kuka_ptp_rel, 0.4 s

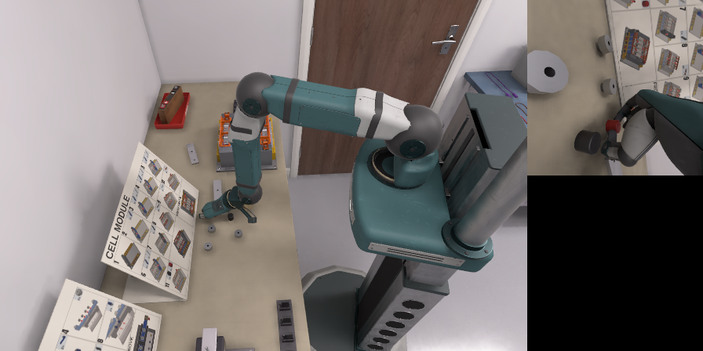R joints 3 78 103 -49 -48, 584 -43 -8, 30 -46 -83, 84 55 0, 8, tips 18 30 106, 18 62 108, 7 44 69. Torso joints 845. Base. Camera 244 579 936, 16 -65 -74, -97 -22 -1

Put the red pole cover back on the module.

PTP_REL {A1 -0.01, A2 -2.42, A3 2.14, A4 0.28, A5 0.01}
GRIP(5.6)
